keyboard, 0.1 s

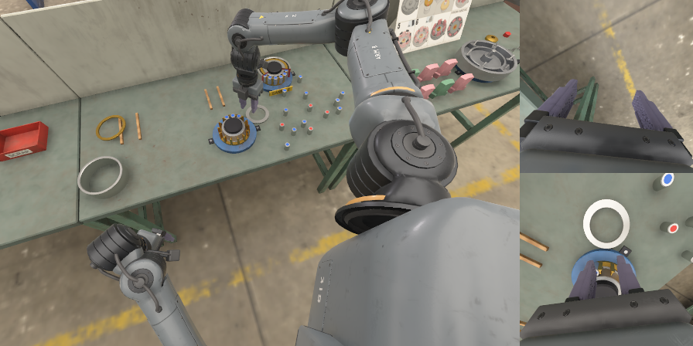R -41 644 596, -1 100 1, 89 1 -46, 36. L -280 654 58, 0 100 0, -29 0 -96, 94. Base. Head -73 64. Camera 739, 0 90 44, 100 0 0

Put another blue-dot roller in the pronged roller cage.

R> d23 w6 e3
